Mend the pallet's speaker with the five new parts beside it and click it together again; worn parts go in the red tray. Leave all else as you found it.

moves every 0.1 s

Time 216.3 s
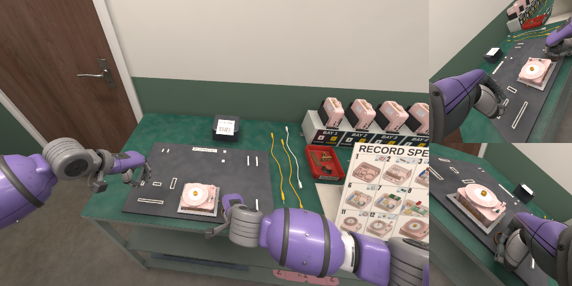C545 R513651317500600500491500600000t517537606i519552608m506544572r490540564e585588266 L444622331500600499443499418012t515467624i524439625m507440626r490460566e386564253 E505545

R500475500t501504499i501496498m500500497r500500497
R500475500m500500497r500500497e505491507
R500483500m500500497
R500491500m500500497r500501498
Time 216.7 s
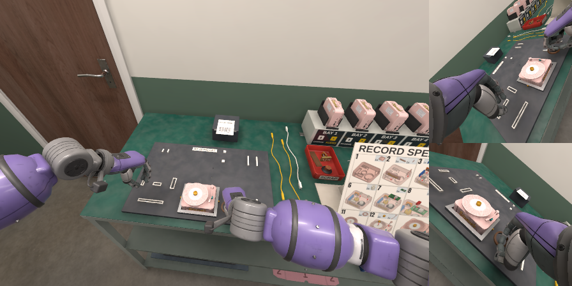C545 R513642317500600501491499600000t518537607i519552609m507544569r490540561e587585268 L444622332500600499443500418012t515467624i524439625m507440626r490460566e386564253 E505545

hold
hold
hold
R504485501
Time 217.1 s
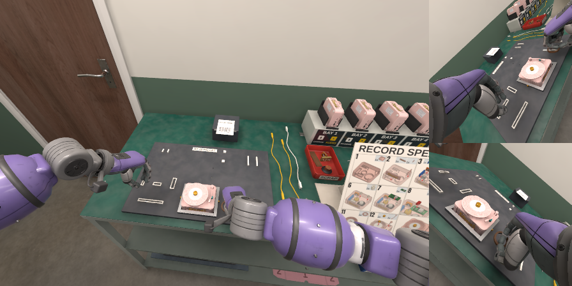C545 R513641317500600500491500600000t518537607i519552609m507544567r490541560e587585268 L444622332500600499443500418012t515467624i524439625m507440626r490460566e386564253 E505545

R511470504500502499500
R527468517503512499500t500504498
R541475530505522498500e511489503
R549480538507528498500e509490503
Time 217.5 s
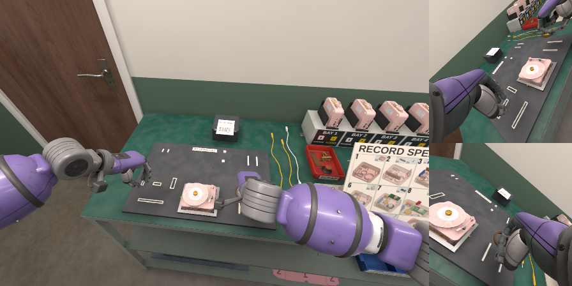C545 R525629326503600505512495599000t518537607i519552609m507544567r490541559e591581269 L444622332500600499443500418012t515467624i524439625m507440626r490460566e386564253 E505545

R551481540507529498500e505491505
R551483540507529497500r500501499e502493505
R550484539507529497500t501505498i501495497m500501499e499494508
R547484537507527497500t501506497m500501498r500501498e496494510
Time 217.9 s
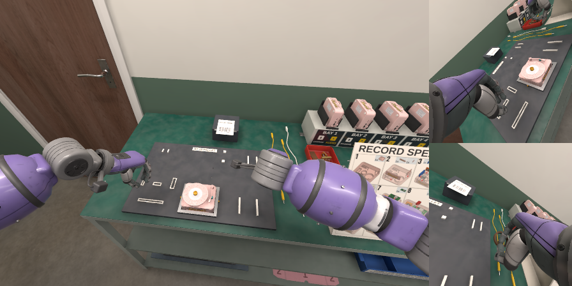C545 R544623341508599511546486588000t518537607i520552609m507544566r490542559e592577272 L444622332500600499443500418012t515467624i524439625m507440626r490460566e386564253 E505545

R542486533506523498500t500505498m500501498e495494510
R526491520504514499500t500505497i500494496m500500498r500501498e496496507
R510496508502506499500i500495496
Rt501504497i501496497
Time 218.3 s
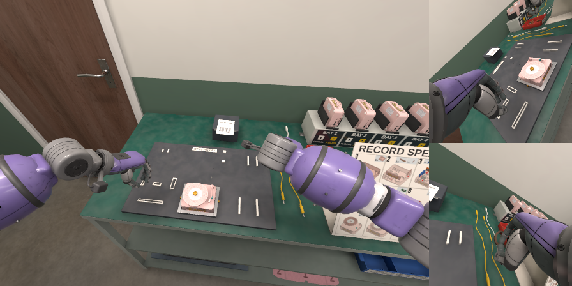C545 R556619350513598515564481574000t517537607i519552608m507545564r490543556e591576274 L444622331500600499443499418012t515467624i524439625m507440626r490460566e386564253 E505545

Rt501504498m500500501r500499501
Ri501497498m500500502r500499502
Rr500499502
R499501500m500500502
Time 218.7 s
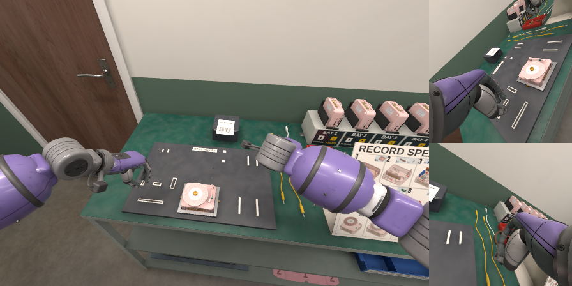C545 R556619350513598515564480574000t518537607i520552608m507545566r490542558e591576275 L444622332500600499443500418012t515467624i524439625m507440626r490460566e386564253 E505545

hold
R500501500
hold
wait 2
Re497506497
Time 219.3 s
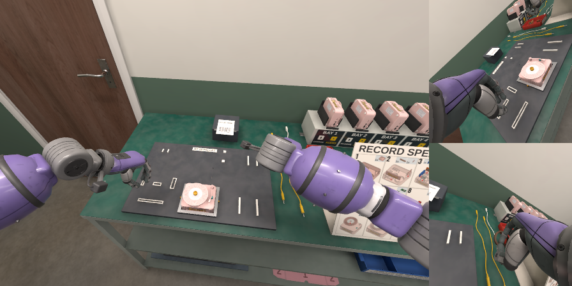C545 R555619350513598515564480574000t518537607i520552608m507545567r490542558e591576275 L444622332500600499443500418012t515467624i524439625m507440626r490460566e386564253 E505545

R499500500e491518490
Re484527485
Re480529483
Re477528483
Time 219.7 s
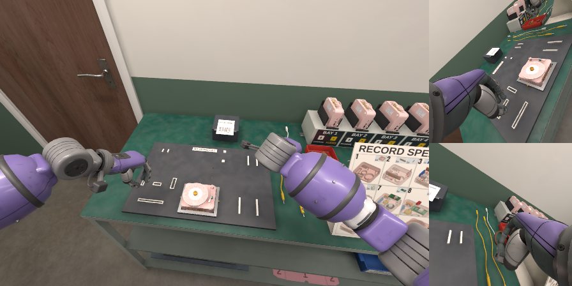C545 R555619350513598515564481574000t518537607i520552608m507545567r490542558e586585270 L444622332500600499443500418012t515467624i524439625m507440626r490460566e386564253 E505545

Ri500496498r500500501e474527483
Ri500497498e472525483
R500500500e468524483
Ri501496498e465522484
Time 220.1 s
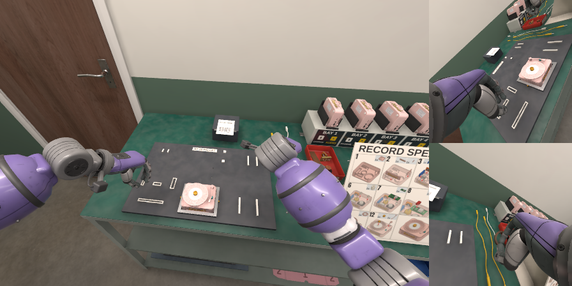C545 R555619350513598514564481574000t518537607i519552608m507545567r490542559e574595263 L444622332500600499443500418012t515467624i524439625m507440626r490460566e386564253 E505545

Rt501505497m500500499r500500499e468517487
Rt501506497i501495497m500500498r500501498
R500500500t500504498i500497498
Rm500499500r499500500
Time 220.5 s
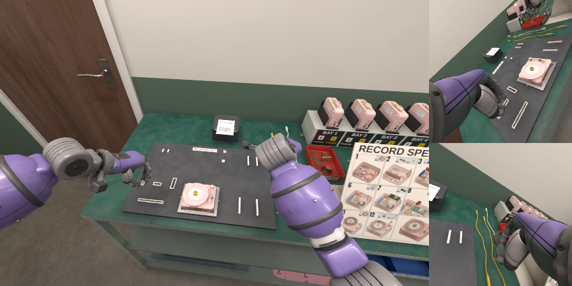C545 R555619350513598515564480574000t518537607i519552608m507545565r490543558e566599259 L444622332500600499443500418012t515467624i524439625m507440626r490460566e386565253 E505545

Rt501504498r500499501
Rm500500501
B500500504
B500501515
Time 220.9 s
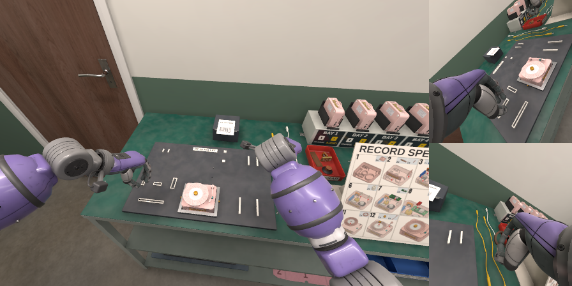C545 R555619350513598515564480574000t518537607i519552608m507544566r490542559e566599259 L444622332500600499443500418012t515467624i524439625m507440626r490460566e386564253 E505545

B500502531
B500503546
B499503559
B499504567
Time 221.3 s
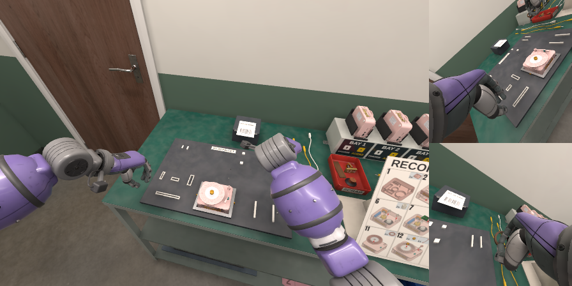C545 R555619350513598515564480574000t518537607i519552608m507544566r490542559e566599259 L444622332500600499443500418012t515467624i524439625m507440626r490460566e386564253 E505545

B499504575
B500504578
B499504576
B499504571
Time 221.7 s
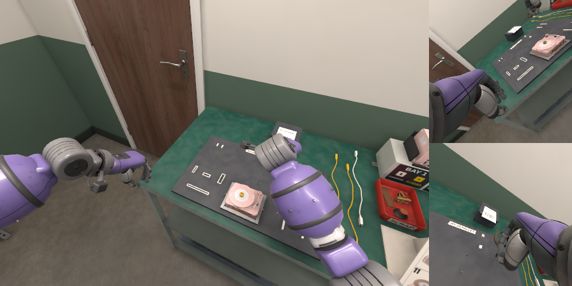C545 R555619350513598515564480574000t518537607i519552608m507544566r490542559e567599258 L444622332500600499443500418012t515467624i524439625m507440626r490460566e387564256 E505545

B499504563
B500503552
B500502538
B500501523
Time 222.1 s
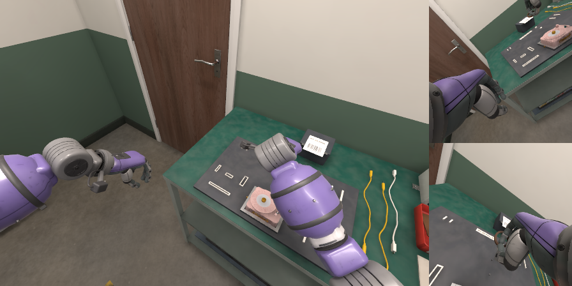C545 R555619350513598515564480574000t518537607i519552608m507544566r490542559e567599259 L444622332500600499443500418012t515467624i524439625m507440626r490460566e386564254 E505545

hold
hold
hold
hold
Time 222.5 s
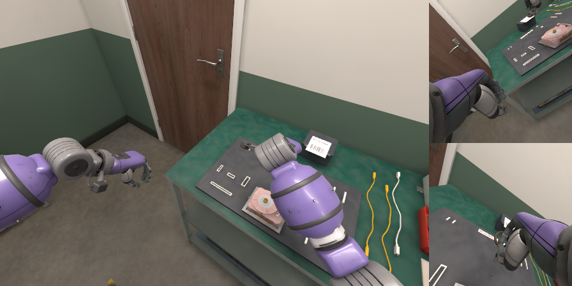C545 R555619350513598515564480574000t518537607i519552608m507544566r490542559e566599259 L444622332500600499443500418012t515467624i524439625m507440626r490460566e386564253 E505545

hold
R516501492500507500500
R534502485500514500500
R551503477500521500500
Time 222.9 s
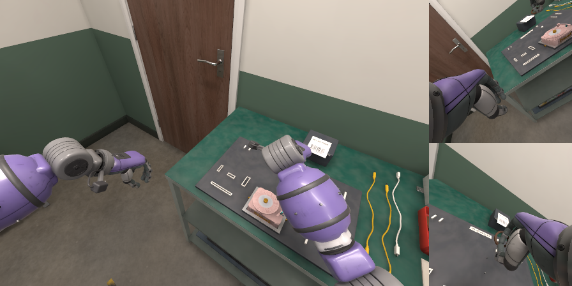C545 R564620346515598513573480566000t518537607i519552608m507544566r490542559e568600257 L444622332500600499443500418012t515467624i524439625m507440626r490460566e386564253 E505545

R560503474500525500500
R562504472500526500500m500500501r500500501e517500487
R564504472500527500500t501505497i501496498
R563504472500527500500t501506497m500500499r500500499
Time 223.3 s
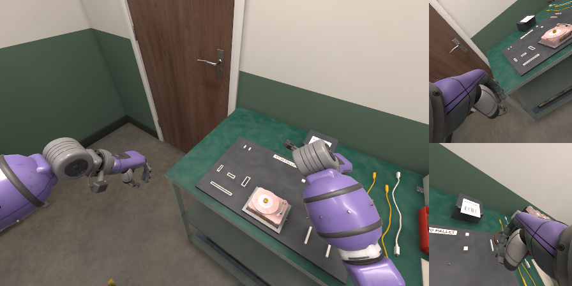C545 R590621334518598507592481535000t518537607i519552608m507544567r490542559e574600252 L444622332500600499443500418012t515467624i524439625m507440626r490460566e386564253 E505545

R564504471499527500500i501495497m500501498r500501498
R565504471499527500500t501507496i501494496m500500497r500501498
R565503471500527499500i501493496m500500498r500501498e518493498
R565503471500527499500
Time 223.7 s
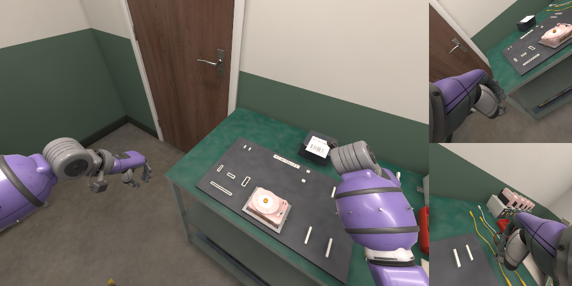C545 R617623322519598500598481498000t518537607i519552609m507544564r490543557e580599249 L444622332500600499443500418012t515467624i524439625m507440626r490460566e386564253 E505545

R564503472500526500500m500501499
R565503472500527500500
R566504471500527500500
R564505472499527499500
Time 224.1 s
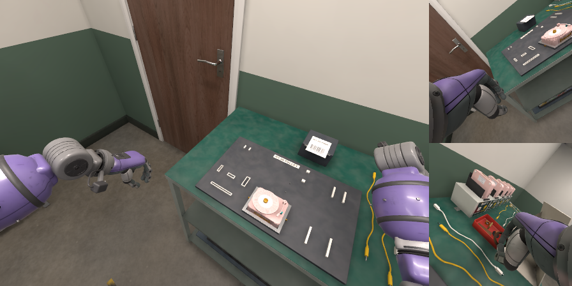C545 R643624310517598493590482462000t518537607i519552609m507545563r490543556e587595252 L444622332500600499443500418012t515467624i524439625m507440626r490460566e386564253 E505545

R563510471499525500500
R557521472500516500500
R550533473
R539541478
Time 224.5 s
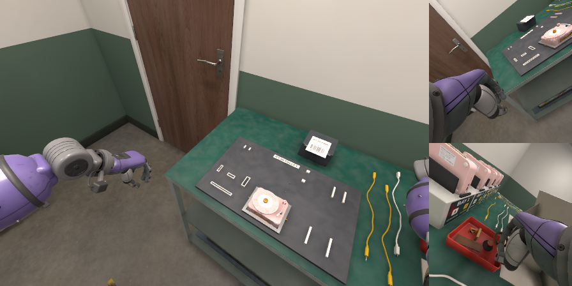C545 R663632300515598489581482444000t518537607i519552609m507545563r490543556e594588256 L444622332500600499443500418012t515467624i524439625m507440626r490460566e386564253 E505545

R527543484
R516538491
R507529496
R502516499
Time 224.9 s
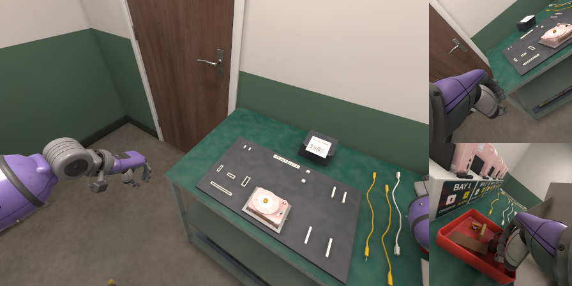C545 R672648295515598489581482445000t518537607i519552609m507545563r490543556e596585258 L444622332500600499443500418012t515467624i524439625m507440626r490460566e386564253 E505545

R500506500
Rt501506497i501495497
Rt501504498i501497498m500499501
Rm500499502r500499502
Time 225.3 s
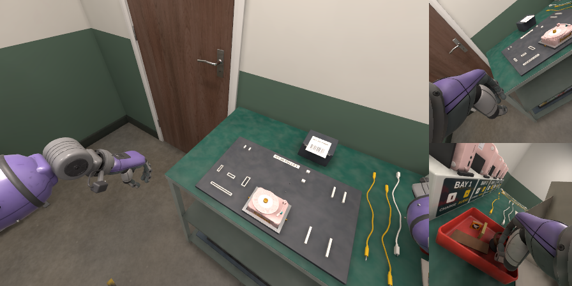C545 R672649295515598490581481445000t518537607i519552609m507545563r490543556e596585259 L444622332500600499443500418012t515467624i524439625m507440626r490460566e386565253 E505545

Rm500499503
R500500501r500499502
R501500501
hold
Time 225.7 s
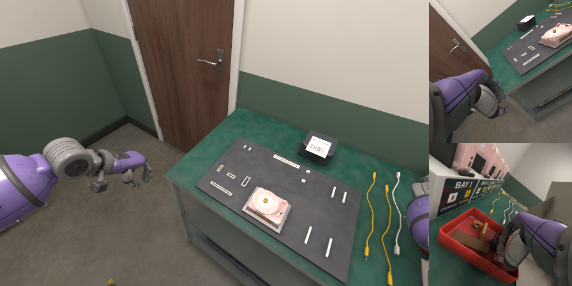C545 R672649296515598490582482445000t518537607i520552609m507544566r490542558e596584259 L444622332500600499443500418012t515467624i524439625m507440626r490460566e386565253 E505545

hold
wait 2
R500502500
R500503500
R500504500
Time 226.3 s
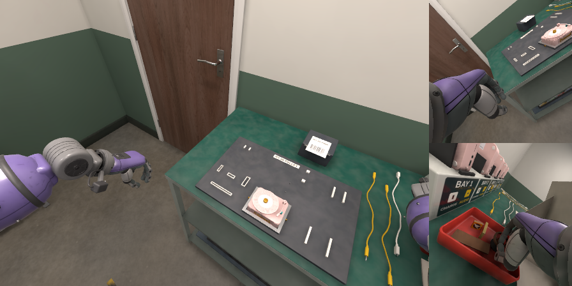C545 R672649296515598490582481445000t518537607i520552609m507544566r490542559e596584260 L444622332500600499443500418012t515467624i524439625m507440626r490460566e386565253 E505545

R500504500
R500504500
R500503500
R500502500
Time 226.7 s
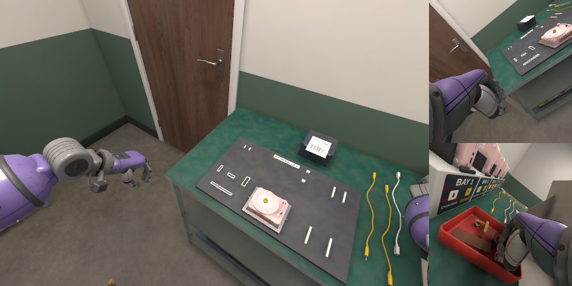C545 R672651296516598490581481445000t518537607i520552608m507544566r490542559e596583261 L444622332500600499443500418012t515467624i524439625m507440626r490460566e386565253 E505545

R500500500t501505498i500496498
hold
Rm500500499
Rt501505497r500500499
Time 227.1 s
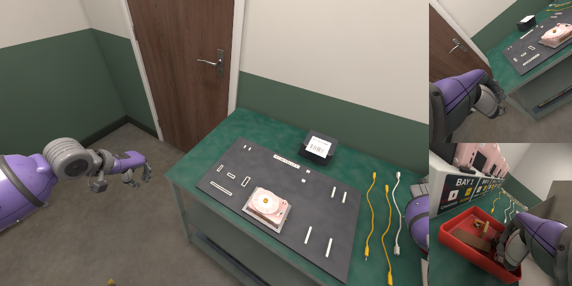C545 R672650295515598490582481445000t518537607i519552608m507544565r490542559e596583260 L444622332500600499443500418012t515467624i524439625m507440626r490460566e386565253 E505545

hold
hold
Rt500503498i500497498
Rt500501500i500499500
